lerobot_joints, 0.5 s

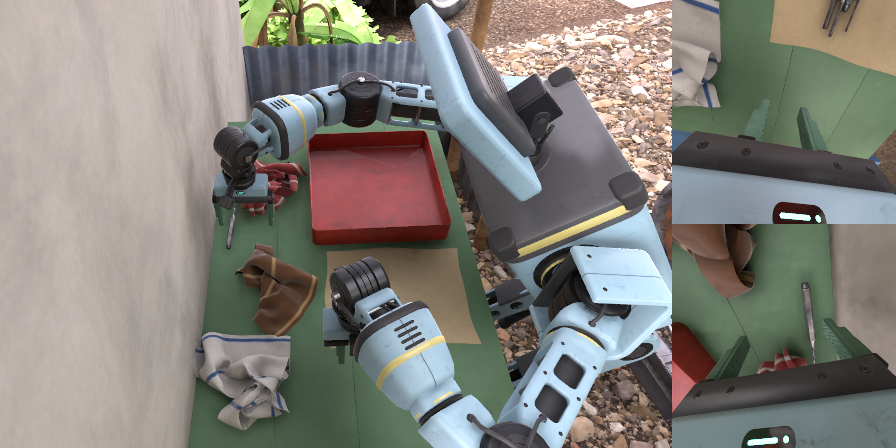R joints 130 15 -96 52 -83 89 -51, 679 -147 48, 2 1 -100, 100 -4 2, 102. L joints 133 55 -85 117 100 -98 -27, 459 248 102, 0 -1 -100, -100 1 0, 40. Torso joints 288. Base. Camera 522 737 974, -4 -68 -73, -100 6 0
{"right_j1.pos": 130.2, "right_j2.pos": 15.0, "right_j3.pos": -95.9, "right_j4.pos": 52.1, "right_j5.pos": -83.1, "right_j6.pos": 88.7, "right_j7.pos": -50.6, "right_grip.pos": 93, "left_j1.pos": 133.3, "left_j2.pos": 54.9, "left_j3.pos": -84.8, "left_j4.pos": 117.2, "left_j5.pos": 100.4, "left_j6.pos": -98.2, "left_j7.pos": -27.0, "left_grip.pos": 36, "t1.pos": 288.2, "forward.pos": 0.0, "left.pos": 0.0, "turn_left.pos": 0.0}

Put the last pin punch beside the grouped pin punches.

{"right_j1.pos": 127.4, "right_j2.pos": 13.8, "right_j3.pos": -96.5, "right_j4.pos": 49.6, "right_j5.pos": -84.2, "right_j6.pos": 86.2, "right_j7.pos": -51.9, "right_grip.pos": 90, "left_j1.pos": 133.3, "left_j2.pos": 54.9, "left_j3.pos": -84.8, "left_j4.pos": 117.3, "left_j5.pos": 100.4, "left_j6.pos": -98.2, "left_j7.pos": -26.9, "left_grip.pos": 36, "t1.pos": 288.2, "forward.pos": -0.2, "left.pos": 0.0, "turn_left.pos": 0.0}
